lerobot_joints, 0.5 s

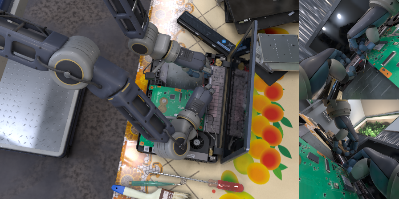R joints 5 97 -36 39 -56 -91 52, 870 -112 30, 28 63 -73, 29 66 69, 0, tips 17 37 67, 15 36 103, 5 36 62, -8 34 56. L joints -18 70 2 88 15 -46 -8, 861 -71 38, 49 -7 -87, -86 12 -50, 5, tips 15 -27 90, 15 -52 92, 6 -37 62, -9 -34 56. Torso joints 549. Camera 790 -483 936, -8 33 -94, 99 16 -2
{"right_j1.pos": 4.5, "right_j2.pos": 97.0, "right_j3.pos": -36.1, "right_j4.pos": 38.6, "right_j5.pos": -55.5, "right_j6.pos": -90.5, "right_j7.pos": 52.4, "right_grip.pos": 0, "right_thumb_x.pos": 17.4, "right_thumb_y.pos": 36.8, "right_thumb_z.pos": 67.5, "right_index_x.pos": 15.2, "right_index_y.pos": 35.7, "right_index_z.pos": 102.8, "right_middle_x.pos": 5.2, "right_middle_y.pos": 36.3, "right_middle_z.pos": 62.4, "right_ring_x.pos": -8.4, "right_ring_y.pos": 33.8, "right_ring_z.pos": 55.8, "left_j1.pos": -18.2, "left_j2.pos": 69.5, "left_j3.pos": 1.7, "left_j4.pos": 88.2, "left_j5.pos": 14.9, "left_j6.pos": -45.6, "left_j7.pos": -7.6, "left_grip.pos": 7, "left_thumb_x.pos": 15.0, "left_thumb_y.pos": -26.6, "left_thumb_z.pos": 90.5, "left_index_x.pos": 14.9, "left_index_y.pos": -52.2, "left_index_z.pos": 91.7, "left_middle_x.pos": 5.7, "left_middle_y.pos": -37.0, "left_middle_z.pos": 61.8, "left_ring_x.pos": -8.7, "left_ring_y.pos": -33.7, "left_ring_z.pos": 55.9, "t1.pos": 549.4}

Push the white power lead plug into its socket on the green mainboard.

{"right_j1.pos": 4.5, "right_j2.pos": 97.4, "right_j3.pos": -36.1, "right_j4.pos": 37.8, "right_j5.pos": -55.7, "right_j6.pos": -89.9, "right_j7.pos": 52.9, "right_grip.pos": 0, "right_thumb_x.pos": 17.4, "right_thumb_y.pos": 36.8, "right_thumb_z.pos": 67.4, "right_index_x.pos": 16.9, "right_index_y.pos": 27.5, "right_index_z.pos": 98.4, "right_middle_x.pos": 5.2, "right_middle_y.pos": 36.2, "right_middle_z.pos": 62.4, "right_ring_x.pos": -8.6, "right_ring_y.pos": 33.9, "right_ring_z.pos": 55.8, "left_j1.pos": -18.2, "left_j2.pos": 69.5, "left_j3.pos": 1.7, "left_j4.pos": 88.3, "left_j5.pos": 14.9, "left_j6.pos": -45.6, "left_j7.pos": -7.6, "left_grip.pos": 6, "left_thumb_x.pos": 15.2, "left_thumb_y.pos": -25.7, "left_thumb_z.pos": 90.6, "left_index_x.pos": 14.9, "left_index_y.pos": -52.3, "left_index_z.pos": 91.7, "left_middle_x.pos": 5.7, "left_middle_y.pos": -36.6, "left_middle_z.pos": 61.2, "left_ring_x.pos": -8.7, "left_ring_y.pos": -33.7, "left_ring_z.pos": 56.0, "t1.pos": 549.3}
